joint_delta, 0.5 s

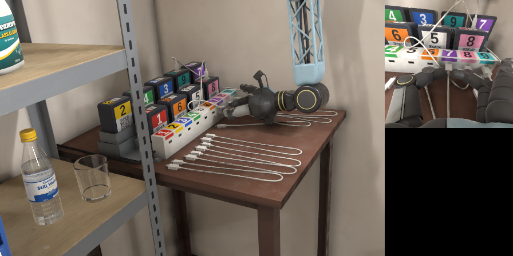R joints 44 94 2 98 -36 -86 80, 656 -330 44, 97 -12 -22, -11 -99 3, 9, tips 0 -18 158, 30 120 162, 0 14 160, -30 126 156. Torso joints 819. Base. Camera 192 822 484, 43 -82 -37, -90 -43 -9

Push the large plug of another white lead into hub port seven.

R501500499499497499502515t500492500i500503496m500510499r500499501 B500500500
